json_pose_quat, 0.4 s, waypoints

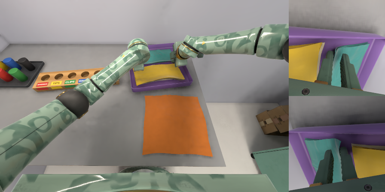R 708 -164 824, 61 9 -79, -78 -14 -61, 14. L 676 42 825, 61 10 -79, 78 13 62, 14. Base. Head 0 57. Camera 176 0 1266, 54 0 -84, 0 -100 0
{"right": {"position": [0.708, -0.164, 0.824], "rotation": [0.243, -0.724, 0.609, -0.215], "gripper": 0.014}, "left": {"position": [0.676, 0.042, 0.825], "rotation": [0.212, 0.612, 0.720, 0.248], "gripper": 0.014}, "base": [0.000, 0.000, 0.000], "head": [0.000, 1.001]}

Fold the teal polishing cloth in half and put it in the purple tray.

{"right": {"position": [0.713, -0.162, 0.829], "rotation": [0.240, -0.724, 0.610, -0.212], "gripper": 0.024}, "left": {"position": [0.681, 0.042, 0.830], "rotation": [0.211, 0.612, 0.720, 0.248], "gripper": 0.024}}
